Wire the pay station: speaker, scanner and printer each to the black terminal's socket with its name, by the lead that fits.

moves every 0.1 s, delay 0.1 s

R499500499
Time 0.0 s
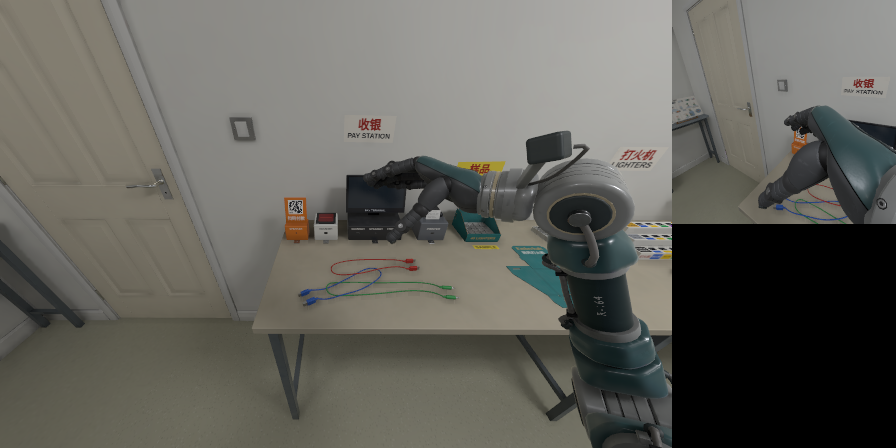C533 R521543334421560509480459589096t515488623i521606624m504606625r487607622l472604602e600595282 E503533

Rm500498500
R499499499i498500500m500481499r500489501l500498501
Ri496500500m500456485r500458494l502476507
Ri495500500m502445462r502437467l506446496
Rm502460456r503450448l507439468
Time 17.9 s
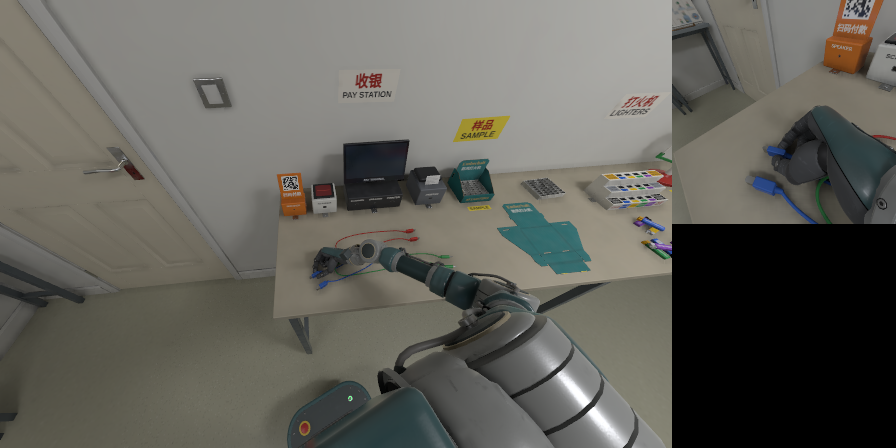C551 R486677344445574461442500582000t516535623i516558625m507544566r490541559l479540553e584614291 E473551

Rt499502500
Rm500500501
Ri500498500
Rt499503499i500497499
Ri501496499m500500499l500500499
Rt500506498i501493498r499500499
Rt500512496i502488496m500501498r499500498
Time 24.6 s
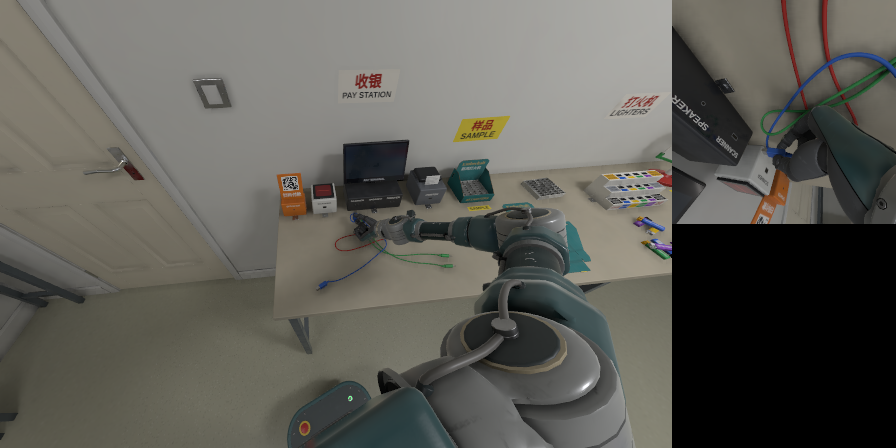C551 R522667397434506575500600492000t515537624i517557626m507545562r490544556l478542551e590584313 E473551

R508505522497500499500
R508504522497499499500
R507504516
R504501509m500500501r500499500
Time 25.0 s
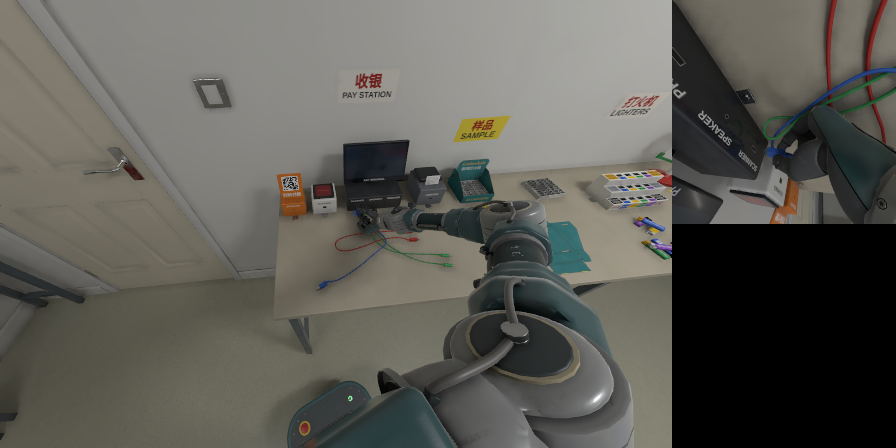C551 R526669406433510574501599488000t515537624i516557626m507545562r490544556l478542551e584584317 E473551

R501499503
hold
Ri501492497
hold
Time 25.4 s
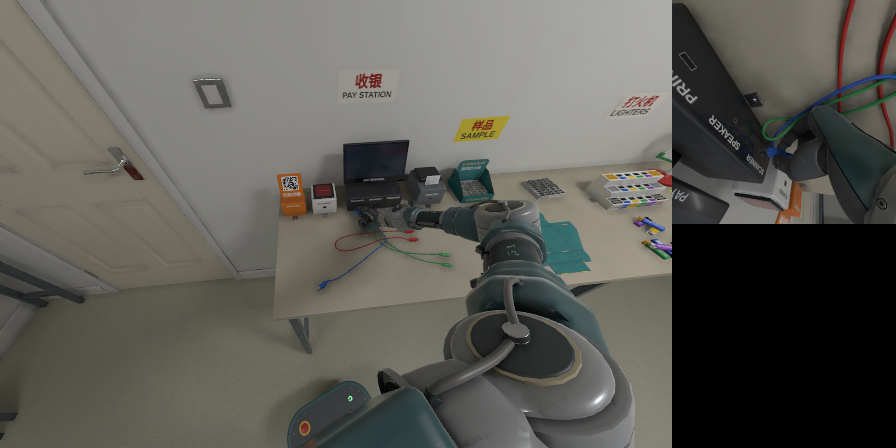C551 R526670408433510574501599488000t515537624i516557626m507545563r490543556l478542551e582585318 E473551

hold
hold
hold
hold
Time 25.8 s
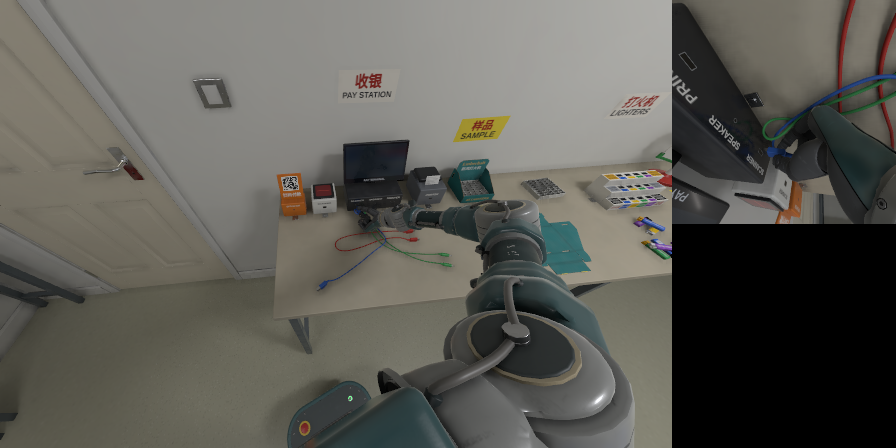C551 R526670408433510574502599488000t515537624i516557625m507545563r490543556l478542551e582585318 E473551

R500499500
R500499501501501499500
R499499502
R497499501
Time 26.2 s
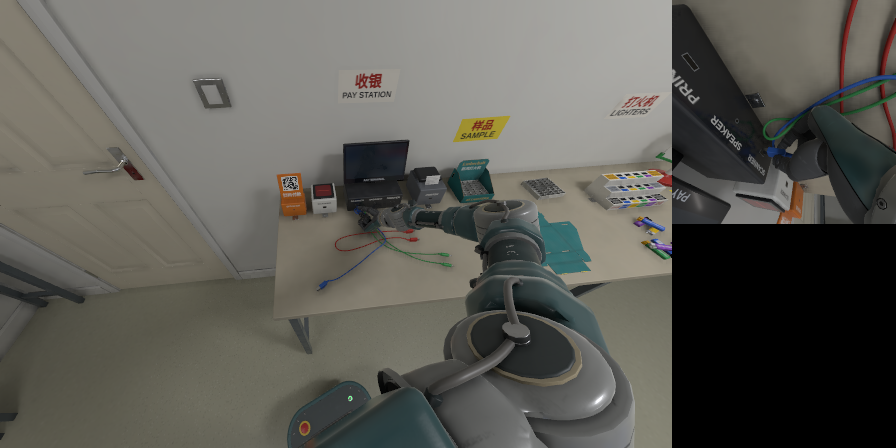C551 R527670409434510575502599489000t515537624i516557625m507545563r490543556l478542551e582585318 E473551

R497500500
R497500500
R497499500
R496499499
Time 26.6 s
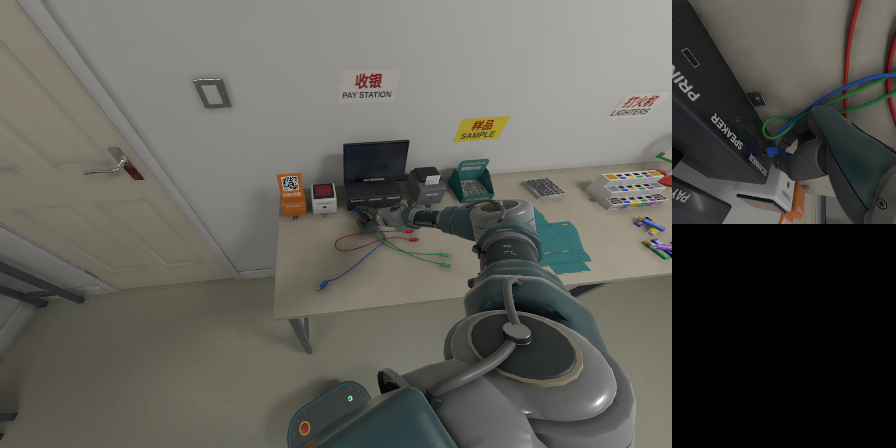C551 R526670409434510575502599489000t515537624i516557625m507545563r490543556l478542551e581586319 E473551

R496499499
R496499500
R498498501500500501500
R501498501499500501500
